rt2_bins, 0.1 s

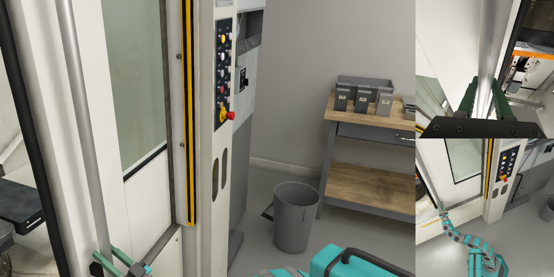R 346 638 992, 72 58 38, -63 78 -1, 29. Camera -373 619 1629, 85 -34 -41, -37 -93 0

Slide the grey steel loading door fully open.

0 137 119 128 128 128 128 255
